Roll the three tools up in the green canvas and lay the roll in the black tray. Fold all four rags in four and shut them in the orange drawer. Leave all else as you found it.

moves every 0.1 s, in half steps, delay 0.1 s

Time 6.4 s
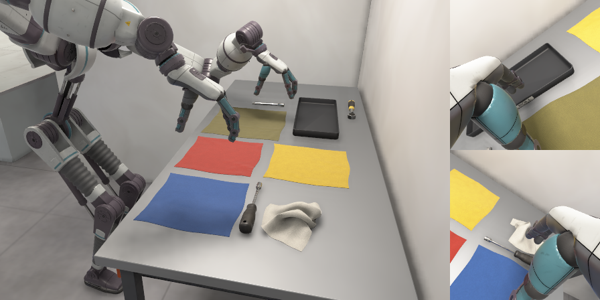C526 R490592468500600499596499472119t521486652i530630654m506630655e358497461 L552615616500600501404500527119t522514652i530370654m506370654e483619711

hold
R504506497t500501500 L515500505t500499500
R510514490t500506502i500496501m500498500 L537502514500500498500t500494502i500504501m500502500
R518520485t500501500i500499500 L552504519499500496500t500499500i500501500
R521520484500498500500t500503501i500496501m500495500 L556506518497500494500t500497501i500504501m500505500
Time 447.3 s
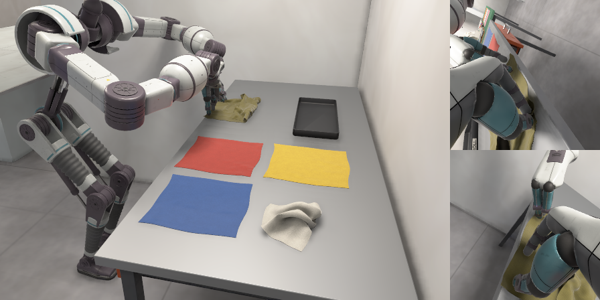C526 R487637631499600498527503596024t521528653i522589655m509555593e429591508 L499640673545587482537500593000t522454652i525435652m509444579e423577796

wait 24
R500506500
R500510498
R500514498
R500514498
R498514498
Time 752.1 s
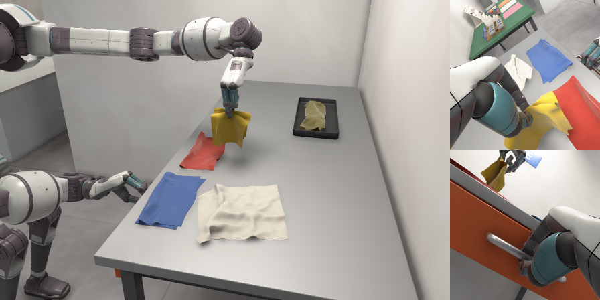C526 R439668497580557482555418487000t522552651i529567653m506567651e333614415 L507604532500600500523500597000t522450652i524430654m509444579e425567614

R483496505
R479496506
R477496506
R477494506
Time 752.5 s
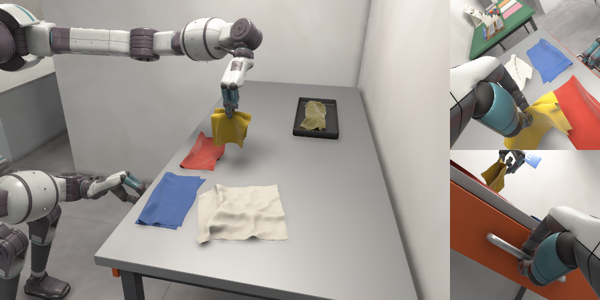C526 R437668498580557482555418487000t522552651i530567653m506567651e333614415 L507604532500600500523500597000t522450652i524430654m509444579e425567614

R475494507
R469496508
R465496508e493500495
R461494509
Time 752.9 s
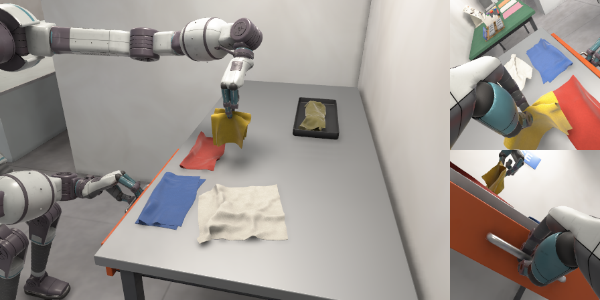C526 R432668499580557482555418487000t522553651i530567653m506567652e331615414 L507605532500600500523500597000t522450652i524430654m509444579e425567614

R459494510
R457494510
R455494510e487504496
R455494510e489502498
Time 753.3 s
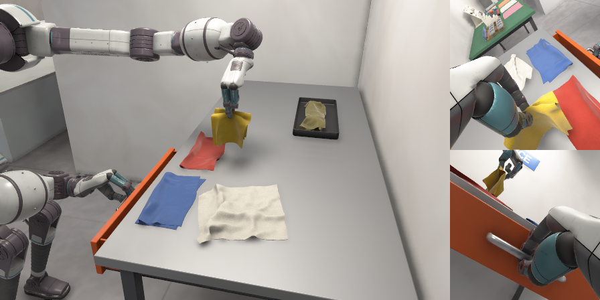C526 R425668501580557482556418487000t522552651i530567653m506567652e329616414 L507604532500600500523500597000t522450652i524430654m509444579e425567614

R455494510e487504498
R455494510e485506497
R453494511e485506497
R455494510
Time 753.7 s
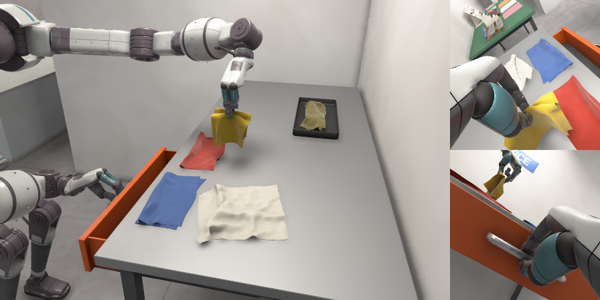C526 R417668503580557482556418487000t522552651i530567653m506567652e326617413 L507605532499600500523500597000t522450652i524430654m509444579e425567614

R457494510
R459494510t503528487i499482492m500495498
R461494507
R465494506e492504499
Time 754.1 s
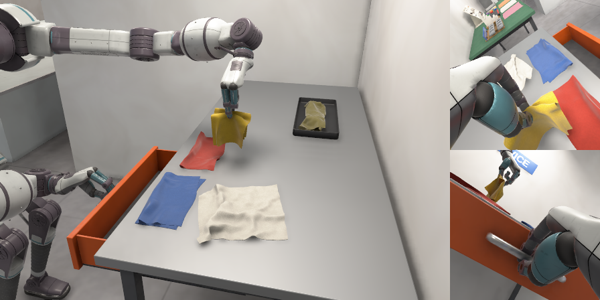C526 R409668505580557482556418487000t522552651i530567653m506566652e323619413 L507604532500600500523500597000t522450652i524430654m509444579e425567614

R469494506e496502499
R472494505e496500499
R474494505
R478494504
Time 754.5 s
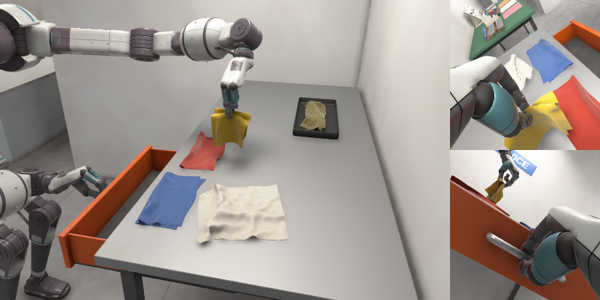C526 R403668506580557482556418487000t523552651i531567653m506566652e322620413 L507604532500600500523500597000t522450652i524430654m509444579e425567614

R480494504
R486494503
hold
hold
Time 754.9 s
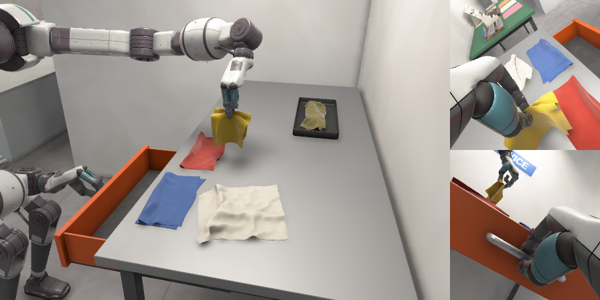C526 R401668507580557482556418487000t523552651i531567653m506566652e321621413 L507604532500600500523500597000t522450652i524430654m509444579e425567614

hold
R486494503
R478494504
R470494505
R470494505
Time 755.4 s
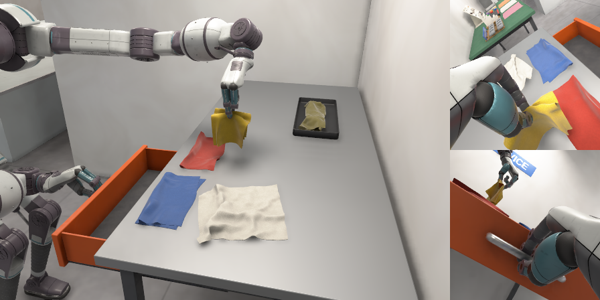C526 R398668507580557482556418487000t523552651i531567653m506566652e320622413 L507604532500600500523500597000t522450652i524430654m509444579e425567614

R470494505e496502501
R472496505
R472496505
R472496505
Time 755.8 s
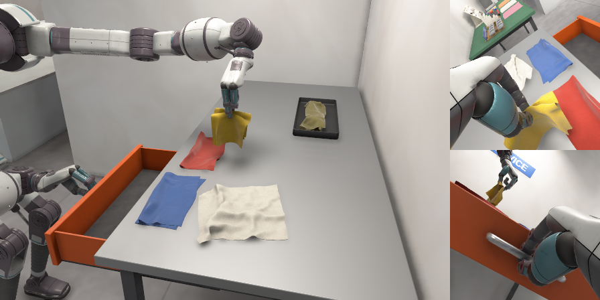C526 R393668508580557482555418487000t523553651i531567653m506566652e319623413 L507604532500600500523500597000t522450652i524430654m509444579e425567614

R472496505i498481491
R472496505e478512502
R472496505e469516500
R472494503e467514500
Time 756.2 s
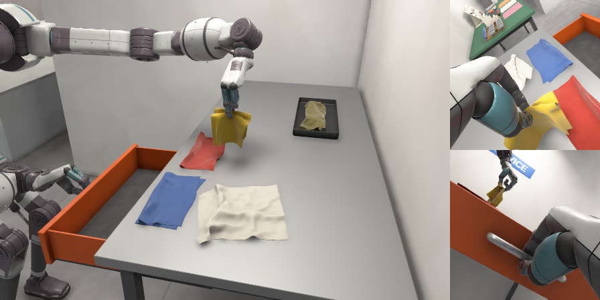C526 R389668510580557482556418487000t521553651i526567653m506565651e316625414 L507604532500600500523500597000t522450652i524430654m509444579e425567614

R480494502500500500500e480508500
hold
hold
hold
hold
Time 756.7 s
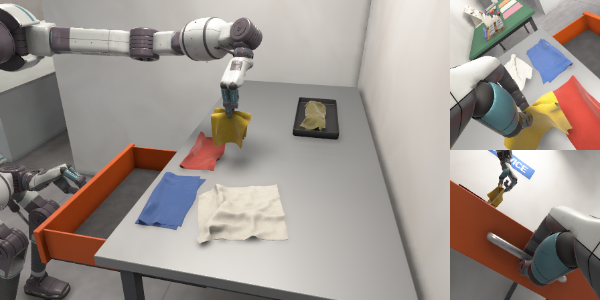C526 R386668510580557482556418487000t521553651i526567652m506565651e312627414 L507604532500600500523500597000t522450652i524430654m509444579e425567614

R486494501
R476494502
R470494503
R472494503
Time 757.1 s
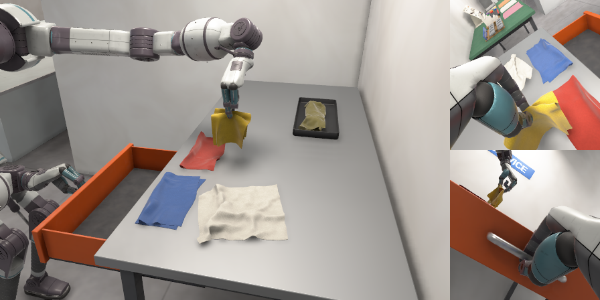C526 R384668511580557482556418487000t521553651i526567652m506565651e311628414 L507605532500600500523500597000t522450652i524430654m509444579e425567614

R472494503
R472494503e478508500
R480494502e480506500
hold
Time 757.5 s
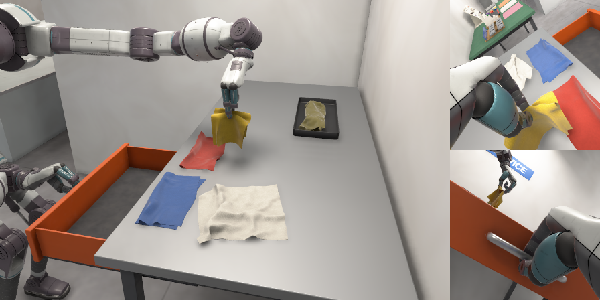C526 R380668512580557482556418487000t521553651i526567652m506565651e308630415 L507604532500600500523500597000t522450652i524430654m509444579e425567614

hold
hold
Rt503527488
hold
R489494498
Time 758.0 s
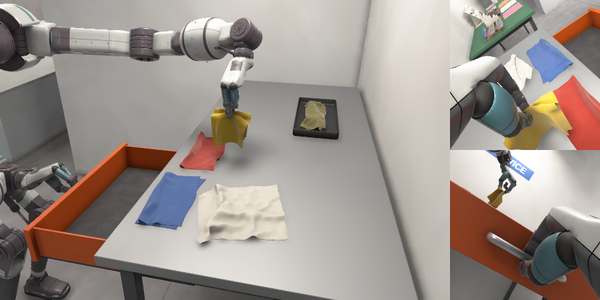C526 R379668512580557482556418487000t521553651i526567652m506565651e307630415 L507604532500600500523500597000t522450652i524430654m509444579e425567614

R482494501
R476494502
R476494502e476508500
R476494502e467510500
